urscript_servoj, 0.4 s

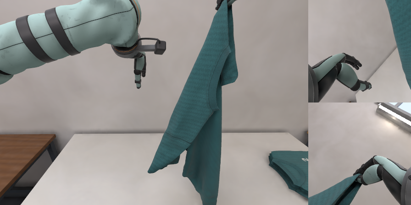R joints 98 50 -17 82 89 -98 50, 539 -169 1584, 60 25 -75, 69 29 66, 0, tips 10 34 104, 18 39 104, 3 41 106. L joints 114 47 -67 89 104 -102 95, 525 39 1401, 23 -2 -97, -97 9 -23, 50, tips 13 -8 105, 17 -70 105, 4 -70 105. Torso joints 363. Base. Head 0 24. Camera 101 -1 1526, 90 0 -43, 0 -100 0
servoj([1.7020, 0.8797, -0.3040, 1.4305, 1.5587, -1.7030, 0.8749]) # right
rq_move(255) # right
set_thumb([0.010, 0.034, 0.104]) # right
set_index([0.018, 0.039, 0.104]) # right
set_middle([0.003, 0.041, 0.106]) # right
servoj([1.9919, 0.8180, -1.1665, 1.5593, 1.8229, -1.7848, 1.6640]) # left
rq_move(97) # left
set_thumb([0.013, -0.008, 0.105]) # left
set_index([0.017, -0.070, 0.105]) # left
set_middle([0.004, -0.070, 0.105]) # left
set_torso([0.363])
set_base([0.000, 0.000, 0.0000])
set_head([-0.0015, 0.4189])

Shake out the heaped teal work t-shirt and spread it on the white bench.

servoj([1.6966, 0.8666, -0.2887, 1.4243, 1.5578, -1.6712, 0.8401]) # right
set_thumb([0.017, 0.063, 0.089]) # right
set_index([0.015, 0.020, 0.094]) # right
set_middle([0.005, 0.028, 0.099]) # right
servoj([1.9784, 0.7897, -1.1827, 1.5454, 1.8496, -1.7857, 1.6773]) # left
rq_move(95) # left
set_index([0.018, -0.071, 0.105]) # left
set_middle([0.004, -0.071, 0.105]) # left
